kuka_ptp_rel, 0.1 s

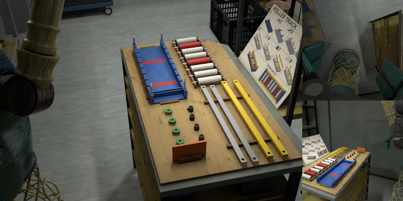R joints 152 11 47 99 -29 -71 52, 633 59 360, 0 0 -100, 0 -100 0, 112. Torso joints 628. Base. Camera -765 -953 989, 75 28 -60, 31 -95 -5

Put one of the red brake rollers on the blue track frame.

PTP_REL {A1 0.11, A2 0.04, A3 0.02, A4 0.11, A5 0.01, A6 0.03, A7 0.05}
SET_base({forward 28.6, left 0.0, turn_left 0.04})
